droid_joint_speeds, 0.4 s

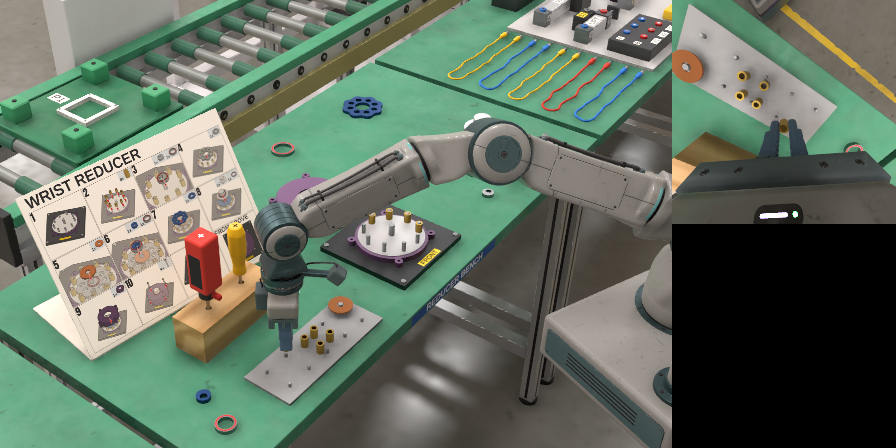R joints -54 63 30 53 -28 71 18, 342 626 60, 0 0 -100, -87 50 0, 13. Torso joints 532. Base. Camera -707 1141 1152, 70 -41 -59, -51 -86 0

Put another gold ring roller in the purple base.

[0.51, -0.46, 0.11, 0.87, -0.01, -0.33, -0.07, 1.00, -0.001, 0.000, 0.000, 0.000]
